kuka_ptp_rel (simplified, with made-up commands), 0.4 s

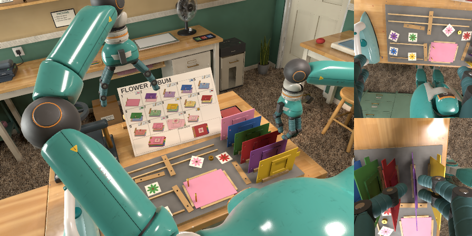R joints 85 86 -55 124 -74 95 60, 368 -274 1045, 1 0 -100, -100 1 -1, 15, tips 0 -17 144, 12 15 145, -12 15 145. L joints 136 60 -85 68 -59 115 -46, 465 203 1300, 0 0 -100, 0 -100 0, 126, tips 0 75 145, 12 -74 147, -12 -74 147. Torso joints 471. Base. Camera -157 262 1638, 78 -23 -59, -35 -93 -10

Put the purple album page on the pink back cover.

R: PTP_REL {A1 -3.49, A2 -0.31, A3 -1.35, A4 1.58, A5 -3.60, A6 -3.23, A7 -0.15}
R: GRIP(21.4)
